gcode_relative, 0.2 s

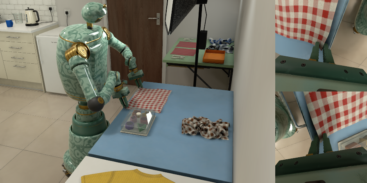R 323 -119 803, 34 -4 -94, 93 -11 34, 12. L 361 204 801, 35 -5 -93, -93 11 -35, 13. Base. Camera 717 -1627 1638, -18 89 -43, 98 19 -2

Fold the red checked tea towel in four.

T1 G91 G1 X-1.0 Y-2.3 Z-0.1 A-0.5 B0.0 C0.0 S16.3
T2 G91 G1 X0.5 Y2.1 Z-0.2 A0.0 B0.0 C0.0 S16.4
